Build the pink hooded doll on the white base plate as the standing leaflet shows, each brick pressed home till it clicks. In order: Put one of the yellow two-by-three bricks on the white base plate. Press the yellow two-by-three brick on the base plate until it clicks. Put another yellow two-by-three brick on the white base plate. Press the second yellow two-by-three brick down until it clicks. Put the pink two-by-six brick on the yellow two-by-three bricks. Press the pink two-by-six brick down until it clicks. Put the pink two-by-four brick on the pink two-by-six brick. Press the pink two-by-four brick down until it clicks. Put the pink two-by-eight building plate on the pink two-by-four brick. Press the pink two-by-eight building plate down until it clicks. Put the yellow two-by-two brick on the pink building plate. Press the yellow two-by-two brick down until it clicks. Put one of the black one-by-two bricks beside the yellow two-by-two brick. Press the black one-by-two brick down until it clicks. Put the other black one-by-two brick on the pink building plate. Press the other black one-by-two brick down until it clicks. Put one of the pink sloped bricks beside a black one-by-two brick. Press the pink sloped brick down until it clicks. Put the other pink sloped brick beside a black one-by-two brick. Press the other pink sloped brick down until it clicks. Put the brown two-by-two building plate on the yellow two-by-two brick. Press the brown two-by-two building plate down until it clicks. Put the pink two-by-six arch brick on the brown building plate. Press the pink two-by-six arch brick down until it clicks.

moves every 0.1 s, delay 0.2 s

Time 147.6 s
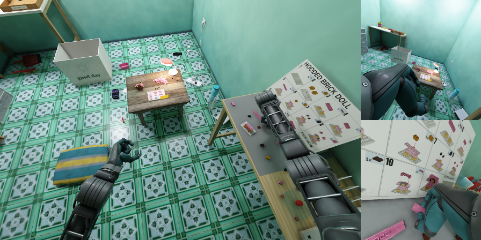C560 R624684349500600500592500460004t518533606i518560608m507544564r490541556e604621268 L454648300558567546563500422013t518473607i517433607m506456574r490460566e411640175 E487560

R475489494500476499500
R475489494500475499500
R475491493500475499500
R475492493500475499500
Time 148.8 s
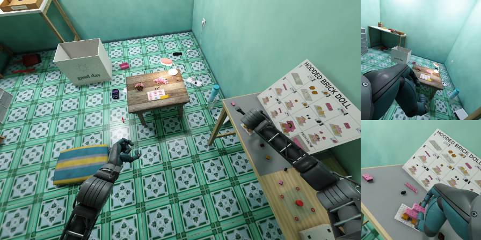C560 R594681344504600502589495545004t518533606i518560608m507544563r490542556e615624252 L449650305559567545561500421013t518473607i517433607m506456574r490460566e404642181 E487560

hold
hold
R500502500
R499504500501500500500
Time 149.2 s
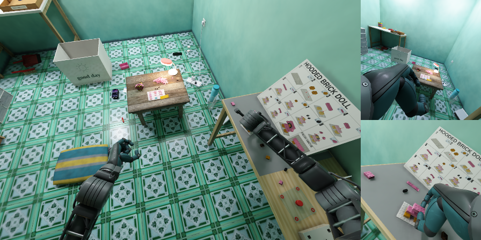C560 R594682344504600502589495545004t518533606i518560608m507544563r490542556e615624252 L449650305559567545561500421013t518473607i517433607m506456574r490460566e404642181 E487560

R499505499
R500505499
R501504500
R502504500
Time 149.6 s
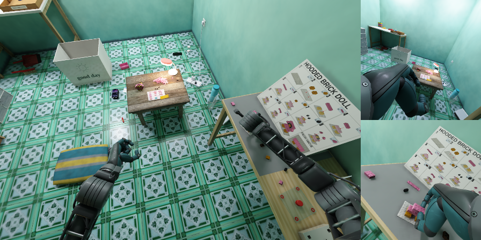C560 R594684344504600503589495545004t518533606i518560608m507544563r490542556e614625252 L449650305559567545561500421013t518473607i517433607m506456574r490460566e404642181 E487560

R502503500
R502502500
hold
R501501500
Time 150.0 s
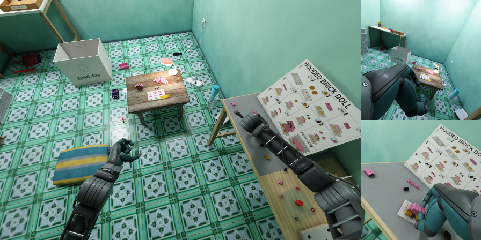C560 R594685344504600503589495545004t518533606i518560608m507544563r490542556e614625252 L449650305559567545561500421013t518473607i517433607m506456574r490460566e404642181 E487560

R501502500
Ri502492495m500501500r500501500
hold
R500502499500500499500
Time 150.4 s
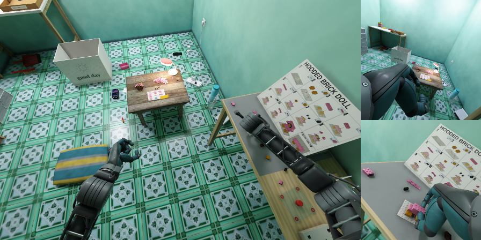C560 R595686344504600503589494545004t518533606i518560608m507544563r490542556e614625252 L449650305559567545561500421013t518473607i517433607m506456574r490460566e404642181 E487560

hold
hold
hold
hold
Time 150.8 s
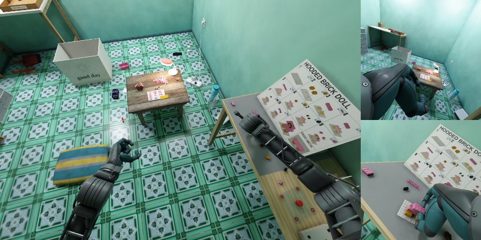C560 R595686344505600504589493545004t518533606i519560607m507545563r490543556e614625251 L449650305559567545561500421013t518473607i517433607m506456574r490460566e404642181 E487560

R499503499
R500501500
R500500500t500504499i501494497
Rt500501499i500498499
Rt500499500i500501500
Rt500496501i500503500
R500500501t500496500i500504500
hold
Rm500499504r500499503
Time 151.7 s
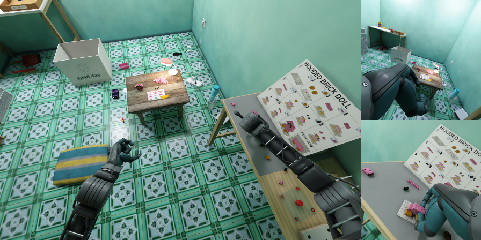C560 R595686344505600503589494545009t518530607i519562607m507545563r490543556e614625252 L449650305559567545561500421013t518473607i517433607m506456574r490460566e404642181 E487560

Ri499501500m500498507r500498506
Rm500498507r500497507
Rm500500506r500498506
R500499500m500500504r500499504
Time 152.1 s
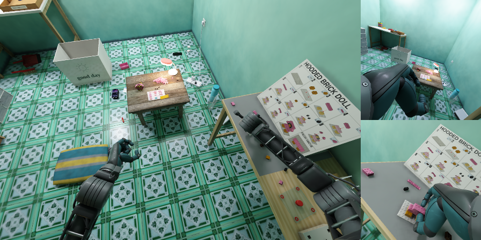C560 R595686344505600503589494545010t518529606i518564608m507543569r490541561e614625252 L449650305559567545561500421013t518473607i517433607m506456574r490460566e404642181 E487560

R499496501m500500503r500500503
R497493503t499505500i500495500m500500502
R496491505499499502500
R497492505498497504500
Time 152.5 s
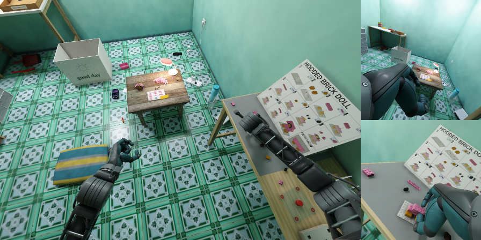C560 R594684345505600503589494545009t518530606i518564608m507543573r490540566e614625252 L449650305559567545561500421013t518473607i517433607m506456574r490460566e404642181 E487560

R499495503498495504500i500496500
R500498501498495503500t500501500
R500501500t500502500
R500504500t500503500i500499500
